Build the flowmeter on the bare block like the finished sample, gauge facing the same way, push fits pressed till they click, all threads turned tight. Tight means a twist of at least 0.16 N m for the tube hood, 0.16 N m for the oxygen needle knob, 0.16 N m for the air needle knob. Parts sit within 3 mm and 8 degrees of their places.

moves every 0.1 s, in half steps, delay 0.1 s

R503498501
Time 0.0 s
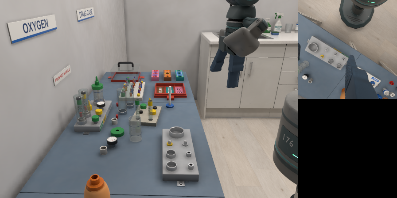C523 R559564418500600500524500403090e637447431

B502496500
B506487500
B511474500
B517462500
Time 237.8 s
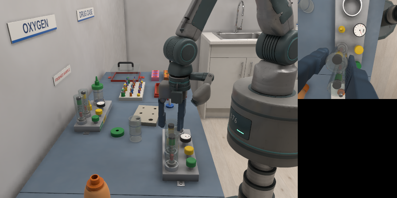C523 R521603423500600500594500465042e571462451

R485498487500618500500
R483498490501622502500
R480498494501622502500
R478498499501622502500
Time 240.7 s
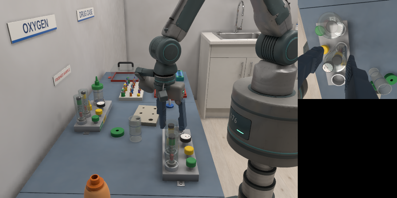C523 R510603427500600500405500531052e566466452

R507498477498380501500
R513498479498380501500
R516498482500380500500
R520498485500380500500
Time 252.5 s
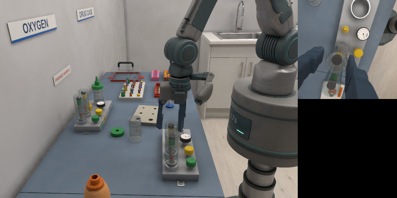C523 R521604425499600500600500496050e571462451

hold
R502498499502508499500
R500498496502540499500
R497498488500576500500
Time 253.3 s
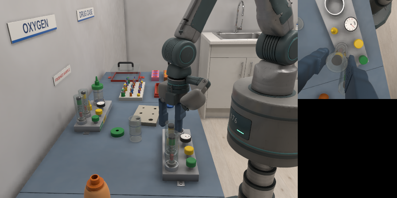C523 R520604422501600501571500430042e570463449

R482498495499614503500
R480498498499614503500
R479498503501614502500
R481498506501614502500
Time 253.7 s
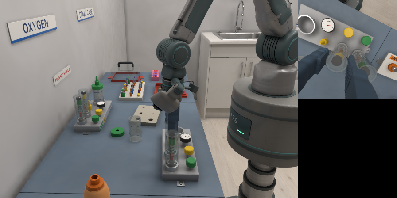C523 R516604420501600500497500400042e568465449

R481498512501614502500
R485498515503614501500
R486498519503614501500
R490498522503614501500
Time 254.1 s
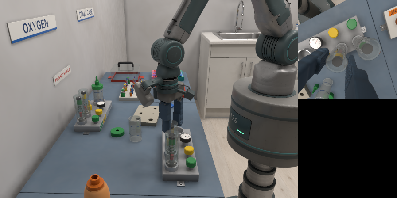C523 R512604422501600499424500435042e566466450

R494498522503614501500
R500498524503612501500
R502498525502600499500
R505498522502584499500
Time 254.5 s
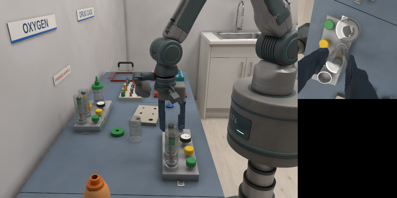C523 R511604425500600499400500509043e566466451

R507498516502568499500
R507498512502554499500
R507498510502542499500
R506498508500536500500
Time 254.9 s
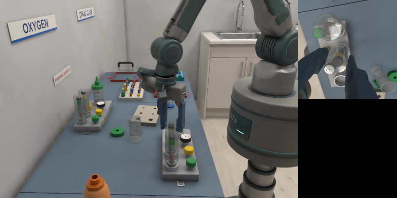C523 R511604428500600500414500551043e566465453

R504498505500522500500
hold
R503498503
hold
R503498503500502500510
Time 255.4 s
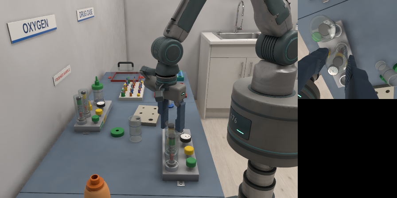C523 R512604428500600500421500561042e566465453

R503498503500502500509
hold
hold
hold
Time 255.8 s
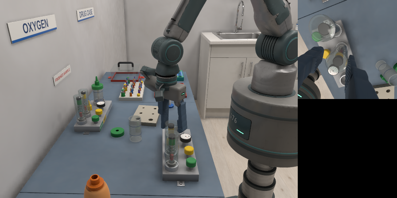C523 R512604429500600500421500562051e566465453

R499496503
R497496503
R499496503
hold
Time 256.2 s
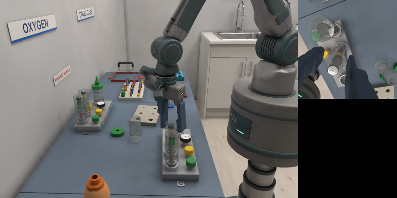C523 R511604429500600500421500562051e566465453

hold
R499470503500498500500
R495446509
R482444523500496500500
R465460539500492500506
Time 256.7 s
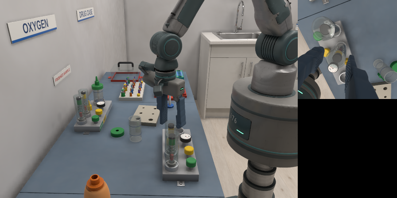C523 R511599429500600500421500561051e569463455

R445480559500486500500
R432492574500484500511
R427502582500482500500
R425508583500482500500
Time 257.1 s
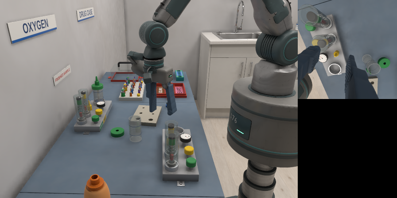C523 R500593441500600500416500554062e566463461

R426516580500482500500
R427526578501484502500
R436540569501486502500
R449552557501488502503
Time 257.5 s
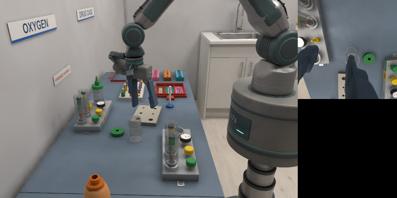C523 R484597457501600499410501543062e555470468

R468556536501492502503
R484550518502496504500
R497528503
R502508499
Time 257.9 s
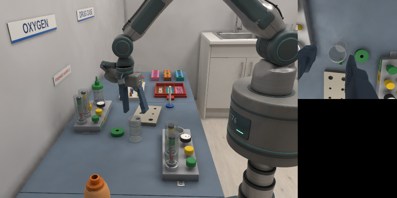C523 R476608466501600499407501537065e546479472

hold
R502498499
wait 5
R504496498
hold
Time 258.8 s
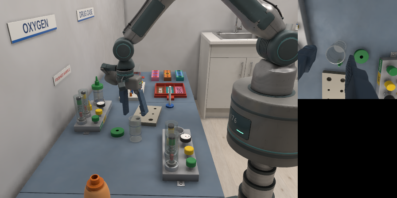C523 R476610466500600500407500537065e545479472

hold
R502498499
hold
R502502499500498500496
R504518500
R504538500501500497494
